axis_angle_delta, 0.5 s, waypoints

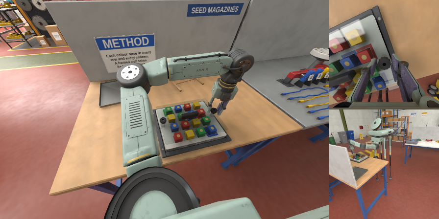R 550 -343 87, 0 0 -100, -34 -94 0, 38. Base. Camera 234 -17 498, 66 -14 -74, -21 -98 0

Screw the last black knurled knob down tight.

position: 0.0 0.0 0.0; rotation: 0.00 0.00 1.00 61.5
base: 0.0 0.0 0.0
